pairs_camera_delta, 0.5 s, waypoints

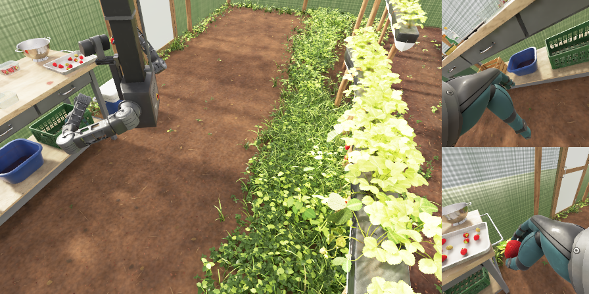R -850 -843 2079, -61 71 35, -37 -64 67, 39, tips 15 18 124, 24 71 125, 6 72 125, -10 42 57. L -960 -151 1768, 0 73 68, 99 -7 7, 96, tips 15 12 123, 21 -106 124, 4 -106 125, -13 -107 122. Base. Camera 1815, 0 -73 -68

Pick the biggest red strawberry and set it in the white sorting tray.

R: position x=-94 y=+22 z=-9 rotation rx=+1.2 ry=+4.4 rz=-1.8 grip=-15 thumb thumb_x=+0 thumb_y=+7 thumb_z=-1 index index_x=+0 index_y=-3 index_z=+0 middle middle_x=+0 middle_y=-4 middle_z=-1 ring ring_x=+0 ring_y=+0 ring_z=+0 | L: position x=-1 y=+1 z=-1 | base forward=+0 left=+0 turn_left=+0.0
